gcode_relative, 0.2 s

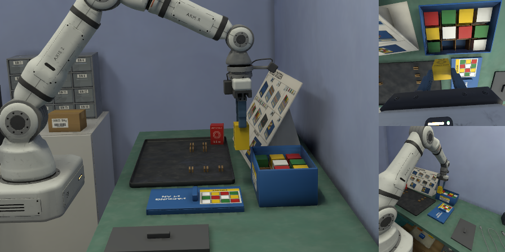R 644 40 186, 0 1 -100, 6 -100 -1, 44. Base. Camera 572 -1500 520, -4 98 -22, 100 4 -4

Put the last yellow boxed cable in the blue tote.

G91 G1 X27.0 Y-38.7 Z-0.6 A-0.4 B-0.3 C-1.3 S34.6
